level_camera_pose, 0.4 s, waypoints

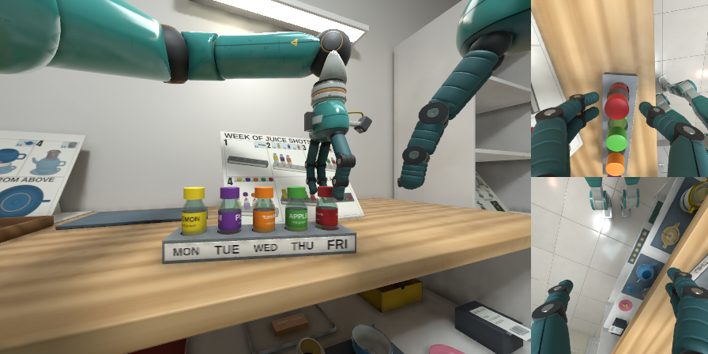R 188 -4 112, 0 100 0, -70 0 72, 126, tips 0 -75 146, 12 74 147, -12 74 147. L 112 20 320, 0 100 3, 13 3 -99, 55, tips 0 36 146, 12 -36 147, -12 -36 147. Base. Head 46 0. Camera 125, 0 0 100, 100 0 0
R547499278500600500430500572126t500500500i500500500m500500500 L528505330500600503513503401055t500500500i500500500m500500500 B500500500 E500500

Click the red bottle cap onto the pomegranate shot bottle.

L528502330500600503513503401063t500504500i500497500m500496500
